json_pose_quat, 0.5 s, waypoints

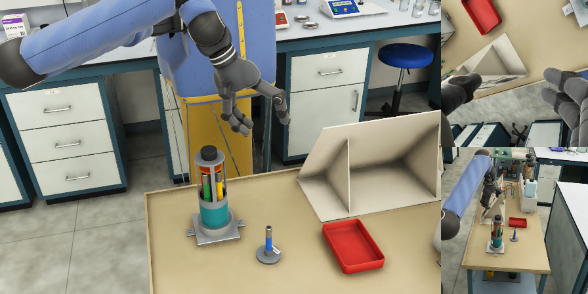R 690 -44 1076, 8 44 -89, -58 -71 -40, 83, tips 0 -57 177, 15 49 178, -15 49 178. Camera 1528 -311 1584, -82 16 -55, 22 97 -6
{"arm": {"position": [0.690, -0.044, 1.076], "rotation": [0.228, -0.924, 0.307, 0.031], "gripper": 0.083, "thumb": [0.000, -0.057, 0.177], "index": [0.015, 0.049, 0.178], "middle": [-0.015, 0.049, 0.178]}}

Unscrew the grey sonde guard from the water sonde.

{"arm": {"position": [0.708, -0.102, 1.114], "rotation": [0.111, -0.784, 0.608, 0.054], "gripper": 0.066, "thumb": [0.000, -0.044, 0.177], "index": [0.015, 0.041, 0.178], "middle": [-0.015, 0.041, 0.178]}}
